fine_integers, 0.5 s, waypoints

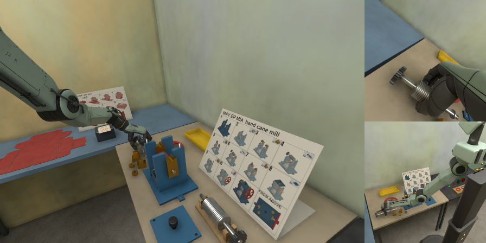R 530 451 28, 0 0 -100, 99 -12 0, 46, tips 20 22 149, 31 87 150, 8 87 150, -13 52 67. Base. Camera 261 -510 553, 47 79 -38, 83 -54 -10
52982,45145,2825,-23451,-20872,-31,4601,1968,2213,14881,3066,8720,14987,801,8730,14987,-1333,5155,6726,0,0,0

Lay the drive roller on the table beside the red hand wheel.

52935,45062,3571,-23448,-20886,-13,6105,1983,1530,14875,3076,9663,15001,805,9702,15008,-1333,5005,7226,-9,0,1
